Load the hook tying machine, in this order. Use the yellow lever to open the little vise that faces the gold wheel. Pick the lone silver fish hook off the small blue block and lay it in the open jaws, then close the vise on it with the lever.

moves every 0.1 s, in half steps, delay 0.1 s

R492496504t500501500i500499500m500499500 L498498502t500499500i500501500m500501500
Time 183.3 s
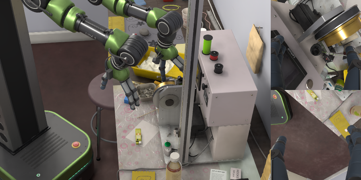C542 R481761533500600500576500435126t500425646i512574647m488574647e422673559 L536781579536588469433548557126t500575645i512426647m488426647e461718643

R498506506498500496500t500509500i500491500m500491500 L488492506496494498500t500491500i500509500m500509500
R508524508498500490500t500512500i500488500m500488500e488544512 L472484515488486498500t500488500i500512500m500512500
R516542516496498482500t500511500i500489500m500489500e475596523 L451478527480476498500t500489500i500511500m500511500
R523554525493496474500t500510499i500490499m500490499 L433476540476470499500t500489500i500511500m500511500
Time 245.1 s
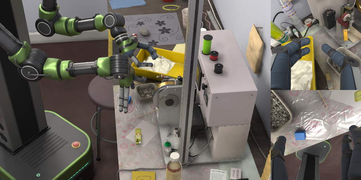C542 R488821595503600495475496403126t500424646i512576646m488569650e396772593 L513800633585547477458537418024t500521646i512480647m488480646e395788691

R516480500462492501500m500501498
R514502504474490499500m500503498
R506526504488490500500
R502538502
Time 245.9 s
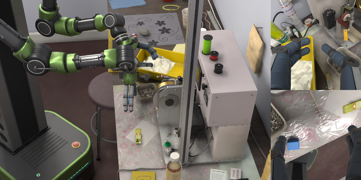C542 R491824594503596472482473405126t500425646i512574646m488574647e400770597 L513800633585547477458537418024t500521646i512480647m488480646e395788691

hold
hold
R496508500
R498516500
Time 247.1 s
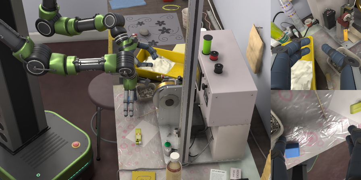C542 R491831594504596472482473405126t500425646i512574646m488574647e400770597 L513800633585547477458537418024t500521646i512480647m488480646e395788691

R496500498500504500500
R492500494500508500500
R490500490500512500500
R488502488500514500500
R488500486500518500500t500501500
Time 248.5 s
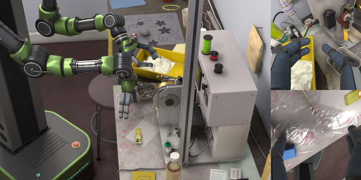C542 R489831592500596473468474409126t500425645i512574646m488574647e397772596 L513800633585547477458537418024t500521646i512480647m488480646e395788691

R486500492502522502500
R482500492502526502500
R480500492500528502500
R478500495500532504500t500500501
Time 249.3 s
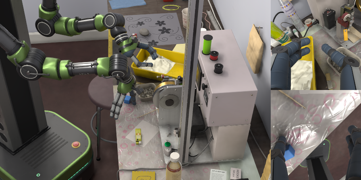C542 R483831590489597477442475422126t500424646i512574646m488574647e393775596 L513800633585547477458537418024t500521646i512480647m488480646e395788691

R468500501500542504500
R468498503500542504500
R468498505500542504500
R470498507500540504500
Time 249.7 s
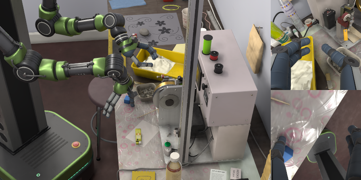C542 R478831590482597482426474438126t500425645i512574646m488574647e389777596 L513800633585547477458537418024t500521646i512480647m488480646e395788691

R472498509500538504500
R474498511500534504500
R476498511500532504500
R480498510500530504500
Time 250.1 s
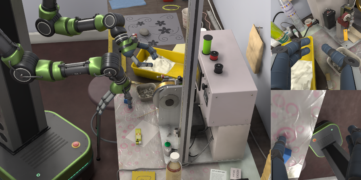C542 R473831591476596487414473457126t500425645i512574646m488574647e385779597 L513800633585547477458537418024t500521646i512480647m488480646e395788691

R482500508500526502500
R484500508500522502500
R486500508500516502500
R490498504500510502500t500501501
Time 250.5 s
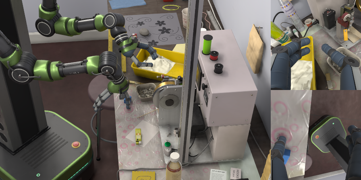C542 R470831593473596491409472471126t500425645i512574646m488574647e383780598 L513800633585547477458537418024t500521646i512480647m488480646e395788691

hold
hold
hold
hold
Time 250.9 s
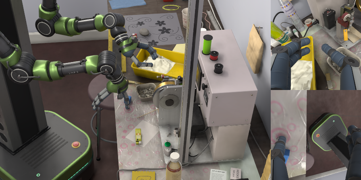C542 R469831593472596493407471475126t500424646i512574646m488574647e382781598 L513800633585547477458537418024t500521646i512480647m488480646e395788691

Rt500502500
hold
hold
hold
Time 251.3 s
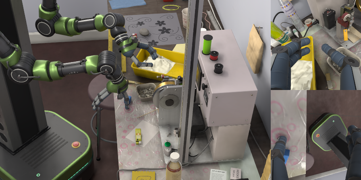C542 R469831593472596493408471475126t500426646i512574646m488574647e382781598 L513800633585547477458537418024t500521646i512480647m488480646e395788691

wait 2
R498498500t500499500
R498494500
R498486500
R498478500
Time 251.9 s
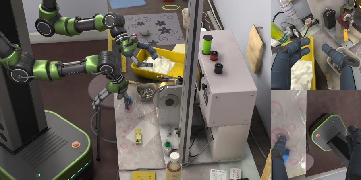C542 R469830593472596493408471475126t500425646i512574646m488574647e383781598 L513800633585547477458537418024t500521646i512480647m488480646e395788691

R498472502
R498472502
R498480500
hold
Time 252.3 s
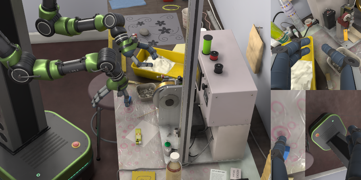C542 R469827593472596493408471475126t500425646i512574646m488574647e383781598 L513800633585547477458537418024t500521646i512480647m488480646e395788691

hold
hold
R500498494500486500500
R502498486500472502500
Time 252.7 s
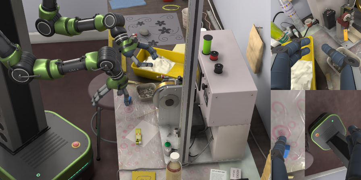C542 R469826593472596493408471475126t500425646i512574646m488574647e383780598 L513800633585547477458537418024t500521646i512480647m488480646e395788691

R504496480502460502500
R505498478502456502500
R507498478504454502500
R510498480502454500500
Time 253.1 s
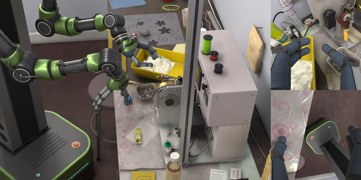C542 R470825590473595487416470454126t500425646i512574646m488574647e385779597 L513800633585547477458537418024t500521646i512480647m488480646e395788691

R514496482502456500500
R514498482502456498500
R518498482502456498500
R518500482500454498500
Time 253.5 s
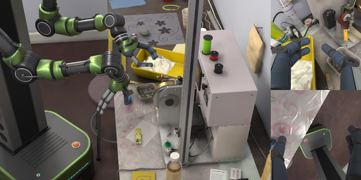C542 R473825587477596482431471433126t500425646i512574646m488574647e388778595 L513800633585547477458537418024t500521646i512480647m488480646e395788691

R520498484498456496500
R520500484498456496500
R522498483496456496500
R524498485496456498500
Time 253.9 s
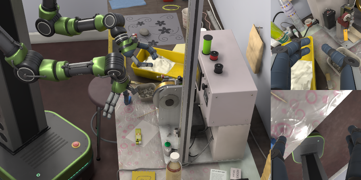C542 R477825584485596476451471418126t500425646i512574646m488574647e391776594 L513800633585547477458537418024t500521646i512480647m488480646e395788691

R522498487496456500500
R522498489496456500500
R520498490496454500500
R520498492496454500500
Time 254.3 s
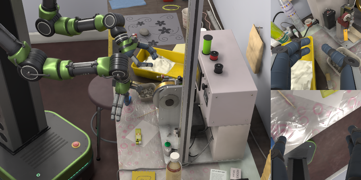C542 R481825581492595470474469408126t500425646i512574646m488574647e395773593 L513800633585547477458537418024t500521646i512480647m488480646e395788691

R520498496498456502500
R520500498500456502500
R522500499500456502500
R522500501500456502500
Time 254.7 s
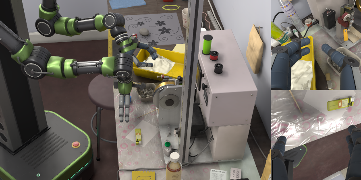C542 R485825580500595468500468405126t500425646i512574646m488574647e399770593 L513800633585547477458537418024t500521646i512480647m488480646e395788691

R524500503502456502500
R524500507504456502500
R526500509504454500500
R526500509504454498500
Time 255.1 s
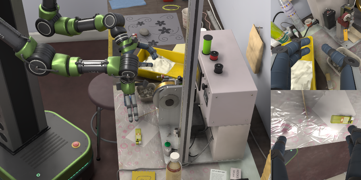C542 R490826581507595470525470408126t500425646i512574646m488574647e404766592 L513800633585547477458537418024t500521646i512480647m488480646e395788691

R528500511504456496500
R526502513504456496500
R526502515502456498500
R522504515502454498500
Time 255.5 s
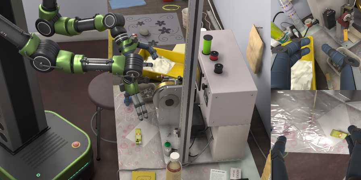C542 R495826583516596475548471417126t500425646i512574646m488574647e409761592 L513800633585547477458537418024t500521646i512480647m488480646e395788691

R520504516500456498500
R516506518500456500500
R514506518498456500500
R512506518498454500500
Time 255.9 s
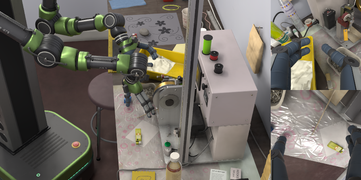C542 R499828586522596481568471433126t500425646i512574646m488574647e413757593 L513800633585547477458537418024t500521646i512480647m488480646e395788691

R508508520498456500500
R506506520498458502500
R502504514498470502500
hold
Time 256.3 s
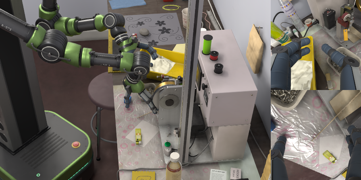C542 R501829590526596486583471453126t500425646i512574646m488574647e417752595 L513800633585547477458537418024t500521646i512480647m488480646e395788691

hold
hold
hold
R496502500
R496506500
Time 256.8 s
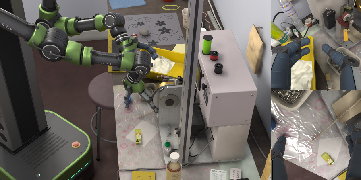C542 R501829590526596486585471457126t500425646i512574646m488574647e418751595 L513800633585547477458537418024t500521646i512480647m488480646e395788691

R496506500
R496506500
hold
hold
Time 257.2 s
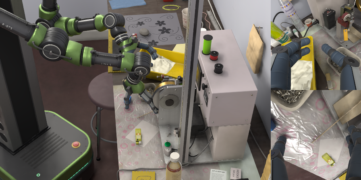C542 R501831590526596486585471457126t500425646i512574646m488574647e418750595 L513800633585547477458537418024t500521646i512480647m488480646e395788691

R494500498500506498500
R494500494500510498500
R490500492500516498500
R488500490500518500500t500499500
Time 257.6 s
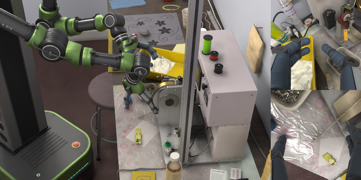C542 R501830590526596486584471454126t500425646i512574646m488574647e418751595 L513800633585547477458537418024t500521646i512480647m488480646e395788691

R486500488500522500500
R486500486500524500500
R486498486500526498500
R484500486500528498500
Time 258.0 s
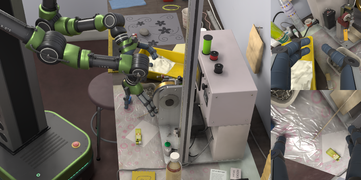C542 R499831588523596483577471443126t500424645i512574646m488574647e416753594 L513800633585547477458537418024t500521646i512480647m488480646e395788691

R482500486500532498500t500501500
R480500484500534500500
R478500485500536500500
R476500483498538500500
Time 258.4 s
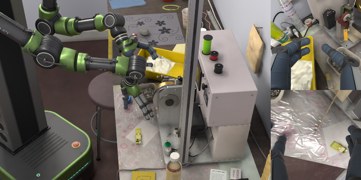C542 R496831585520596479565471430126t500425646i512574646m488574647e412758593 L513800633585547477458537418024t500521646i512480647m488480646e395788691

R474500485498538500500
R474498485500540500500
R472500487500542498500
R470500489500542498500
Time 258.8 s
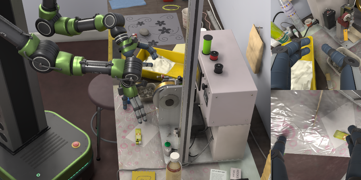C542 R492831582514596475547471417126t500425645i512574646m488574647e408762592 L513800633585547477457537418024t500521646i512480647m488480646e395788691

R468500491500544500500
R468500491500544500500
R468498491498544500500
R468500493498544500500
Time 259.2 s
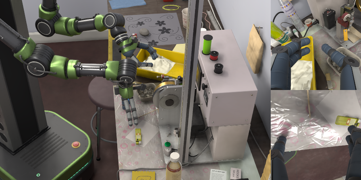C542 R487831581507596472524471407126t500425645i512574646m488574647e403767592 L513800633585547477457537418024t500521646i512480647m488480646e395788691

R468500495498544500500
R468500497500544498500
R466500499500542498500
R468500501500540500500t500501500
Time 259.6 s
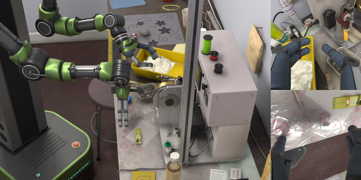C542 R482831580500596471499471404126t500425645i512574646m488574647e397771592 L513800633585547477458537418024t500521646i512480647m488480646e395788691

R470500503500540500500
R472500503500538500500
R472498503498538500500
R472498505498536500500
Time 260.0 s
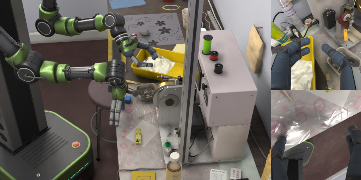C542 R477831580493596472476471407126t500425645i512574646m488574647e392775592 L513800633585547477458537418024t500521646i512480647m488480646e395788691

R476498507498534500500
R478500507500532500500
R480500506500528500500
R480500506500526500500
